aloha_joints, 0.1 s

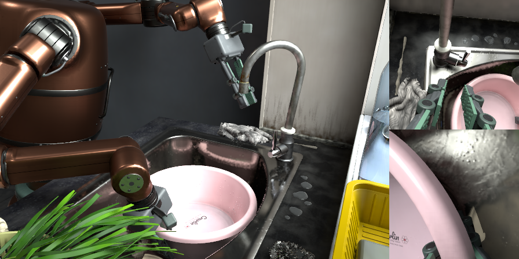R joints -36 48 30 123 66 -72 46, 298 -606 37, 31 11 -94, -71 -63 -31, 6. L joints 111 -4 -69 67 74 -65 -141, 563 -433 344, 28 -47 -84, -86 -51 0, 26. Torso joints 271. Camera 156 -1244 646, 28 87 -40, 95 -30 1
[1.929, -0.073, -1.207, 1.175, 1.284, -1.141, -2.467, 0.19, -0.630, 0.841, 0.529, 2.148, 1.155, -1.250, 0.802, 0.04, 0.271]

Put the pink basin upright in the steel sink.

[1.928, -0.073, -1.207, 1.175, 1.284, -1.141, -2.467, 0.19, -0.629, 0.843, 0.528, 2.147, 1.156, -1.251, 0.803, 0.34, 0.271]
